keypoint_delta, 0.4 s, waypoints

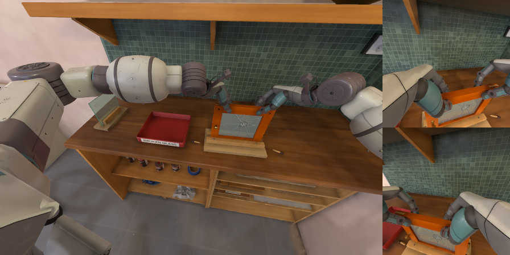R 300 365 502, -57 82 7, 13 0 99, 13, tips 22 42 153, 29 75 154, 6 75 154. L 167 365 521, 57 82 -8, -14 0 -99, 13, tips 22 -41 153, 30 -74 155, 6 -74 154. Base. Head 22 43. Camera 605, 0 69 73, 100 0 0

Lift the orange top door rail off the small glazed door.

R500487500502500514498499488t507548475i500469485m501484492 L500489500502501512499501486t507453475i499534483m501518491 B500500500
